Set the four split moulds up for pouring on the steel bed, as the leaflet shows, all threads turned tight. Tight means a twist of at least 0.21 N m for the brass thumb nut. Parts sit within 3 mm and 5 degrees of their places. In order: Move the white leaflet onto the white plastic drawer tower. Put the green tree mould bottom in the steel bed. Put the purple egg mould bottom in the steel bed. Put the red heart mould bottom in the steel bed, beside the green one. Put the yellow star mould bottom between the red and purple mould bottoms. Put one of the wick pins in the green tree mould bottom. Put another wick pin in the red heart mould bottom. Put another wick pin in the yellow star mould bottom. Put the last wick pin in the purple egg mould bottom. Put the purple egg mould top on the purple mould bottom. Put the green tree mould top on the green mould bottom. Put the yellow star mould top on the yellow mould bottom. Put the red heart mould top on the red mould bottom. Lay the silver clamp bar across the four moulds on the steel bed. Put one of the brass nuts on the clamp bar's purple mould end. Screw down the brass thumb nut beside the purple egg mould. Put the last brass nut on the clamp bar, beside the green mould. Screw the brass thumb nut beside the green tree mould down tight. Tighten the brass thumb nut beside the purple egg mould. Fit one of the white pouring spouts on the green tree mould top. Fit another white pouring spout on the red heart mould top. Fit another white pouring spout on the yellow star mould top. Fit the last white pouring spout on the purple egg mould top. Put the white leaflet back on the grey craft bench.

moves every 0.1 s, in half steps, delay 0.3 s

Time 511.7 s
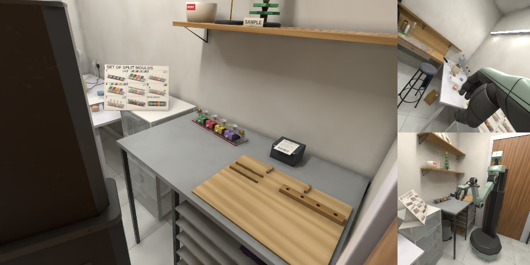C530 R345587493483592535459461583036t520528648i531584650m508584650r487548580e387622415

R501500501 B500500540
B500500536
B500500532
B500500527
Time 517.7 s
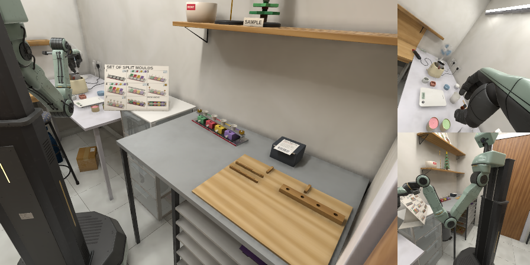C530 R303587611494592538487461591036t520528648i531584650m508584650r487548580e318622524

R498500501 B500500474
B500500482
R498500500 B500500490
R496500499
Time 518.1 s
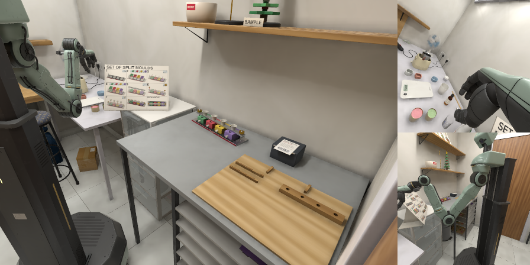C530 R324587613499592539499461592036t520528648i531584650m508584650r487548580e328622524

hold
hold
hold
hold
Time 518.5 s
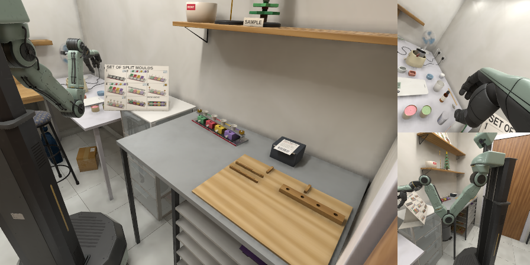C530 R330587613501592539502461592036t520528648i531584650m508584650r487548580e331623524

hold
Re499498494
Re499496487
R500502500e499494485
Re500494484
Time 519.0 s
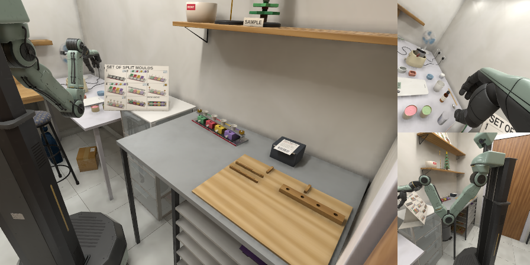C530 R330587613501592539502461592036t520528648i531584650m508584650r487548580e331623524

Re498492481
Re499490479
Re500488475
R502500499e498486473
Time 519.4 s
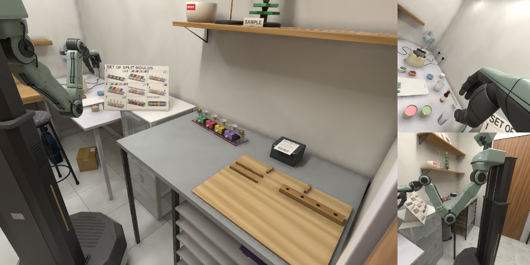C530 R330587613501592539502461592036t520528648i531584650m508584650r487548580e330621521

Re499484471
Re499482471
Re497480469
Re498478467
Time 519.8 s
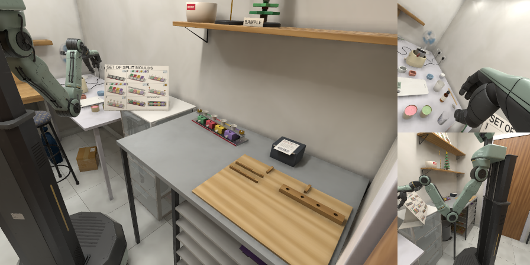C530 R330587613501592539502461592036t520528648i531584650m508584650r487548580e330618516

Re498476467
R500502500e498474467
Re498474467
Re497472469
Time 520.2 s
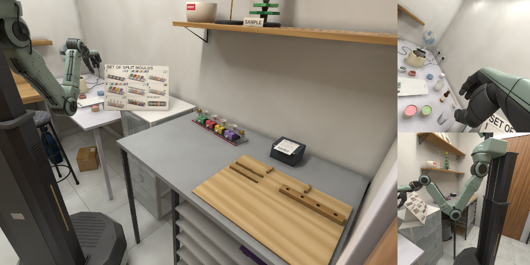C530 R330587613501592539502461592036t520528648i531584650m508584650r487548580e330614510

Re497472469
Re497470470
Re497470470
Re499470471
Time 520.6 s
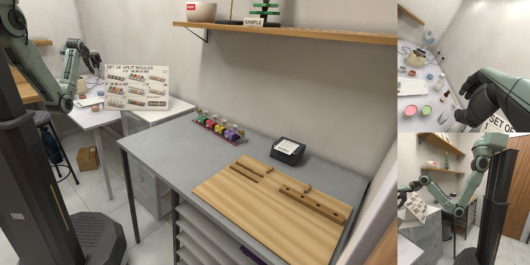C530 R330587613501592539502461592036t520528648i531584650m508584650r487548580e329608503

Re498468473
Re498468473
Re498466475
Re498466475
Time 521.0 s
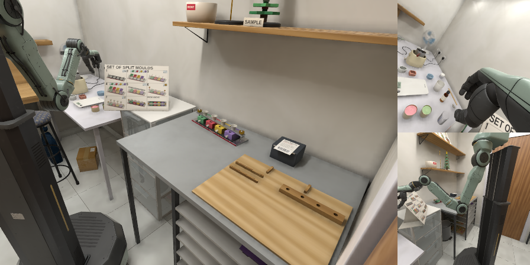C530 R330588613501592538502462592036t520528648i531584650m508584650r487548580e329601497

R500498500e497466477
Re497466477
Re499464479
Re499464479
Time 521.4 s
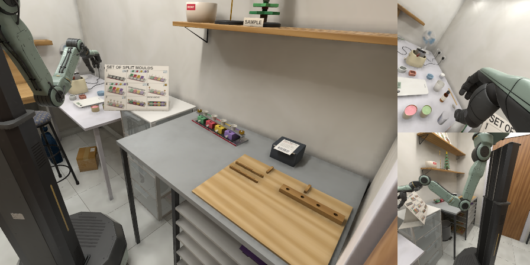C530 R330587613501592539502461592036t520528648i531584650m508584650r487548580e328593491

Re498470483
Re499476487
Re498480489
R498498500e500482492
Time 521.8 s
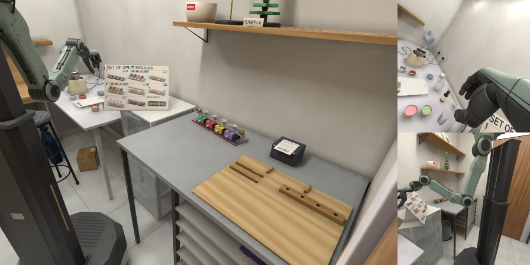C530 R330587613501592539502461592036t520528648i531584650m508584650r487548580e328586487

Re499486494
R500498500
Re500492498
hold
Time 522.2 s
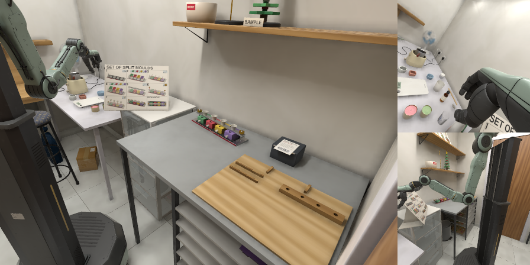C530 R330587613501592539502461592036t520528648i531584650m508584650r487548580e328581484

hold
hold
hold
R502478500
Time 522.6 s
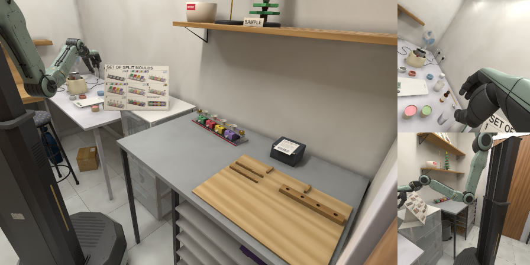C530 R330587613501592539502461592036t520528648i531584650m508584650r487548580e328579484

R508458502498500500500
R532446505490500500500
R560448508481500502500
R587460514475498502500
R608478519467498500500
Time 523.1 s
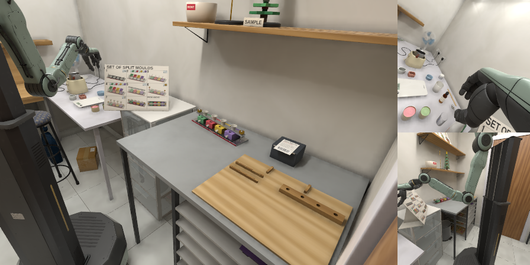C530 R331583613501592538502462592036t520528648i531584650m508584650r487548580e328579486

R619490520465498500500
R619494518465498500500
R617496517465498500500
R615496517466500498500
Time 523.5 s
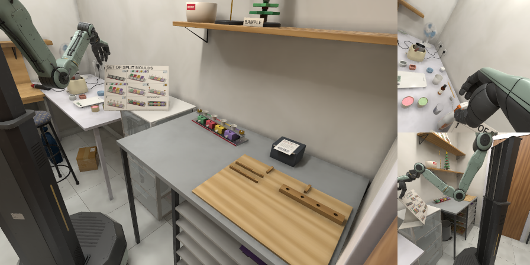C530 R348575615500598521501479598036t520528648i531584650m508584650r487548580e336573504

R607498517467500499500
R597498515471500499500
R589498515476498498500
R581498513478498497500
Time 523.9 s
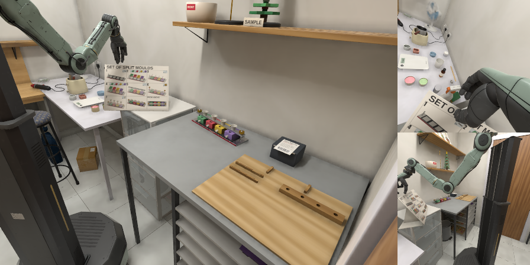C530 R374574618499600494500506600036t520528648i531584650m508584650r487548580e351559522

R568498510482500498500
R548500507486500497500
R532500505492500498500
R518500504496500499500
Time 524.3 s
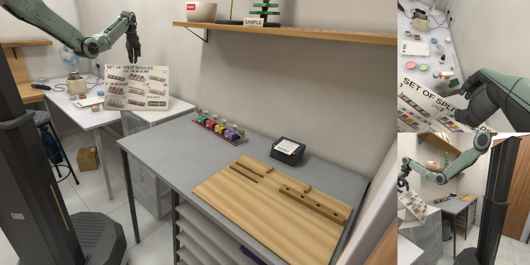C530 R395574620499596474499526596036t520528648i531584650m508584650r487548580e363542535

R508498502499500498500
hold
hold
R500500500
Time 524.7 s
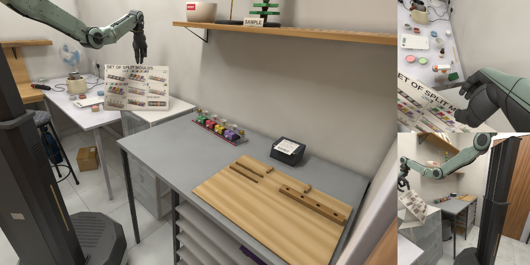C530 R403574621499594466499534594036t520528648i531584650m508584650r487548580e368533540

hold
hold
R497514497500496500500
R494526492500492500500
R495534486500494500500
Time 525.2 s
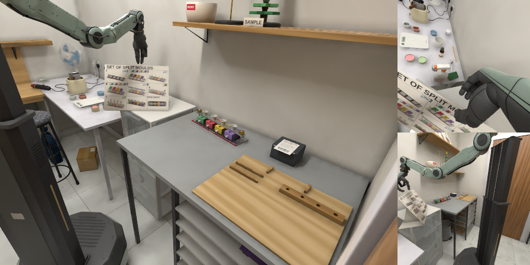C530 R403574621500594466499534594036t520528648i531584650m508584650r487548580e368533540

R498532483
R500530484
R502524484
R500516490
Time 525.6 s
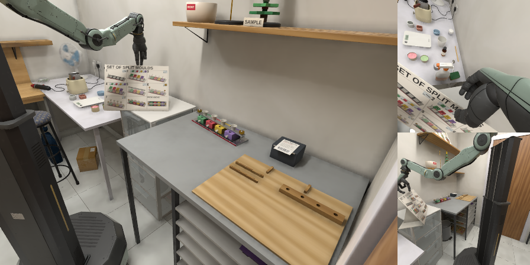C530 R402579619502594466496534594036t520528648i531584650m508584650r487548580e367536538

R499512494
hold
hold
hold
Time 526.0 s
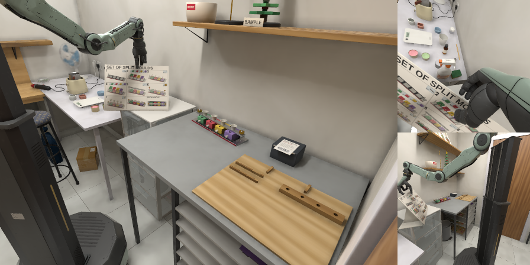C530 R402584616502594466496534594036t520528648i531584650m508584650r487548580e367540535

Rt500503500i500497500m500497500
Rt500504500i500496500m500495500
Rt500504500i500496500
Rt500504500i500496500m500495500
Ri500496500m500495500
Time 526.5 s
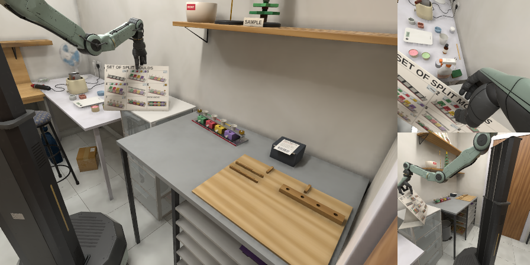C530 R402585616502594466496534594035t520529648i531583650m508583650r487548580e366541535

Rt500503500i500496500m500495500
Rt500503500i500496500m500495500
Rt500503500i500496500m500495500
Rt500504500i500495500m500495500
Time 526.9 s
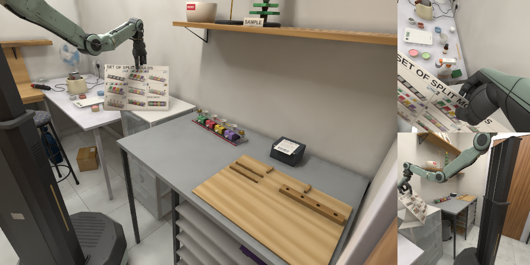C530 R402585616502594466496534594024t520534648i531578650m508577650r487548580e366541535

Rt499504500i500495500m500495500
Rt499504500i500495500m500495500
Rt500504500i500495500m500495500
Rt500504500i500495500m500495500
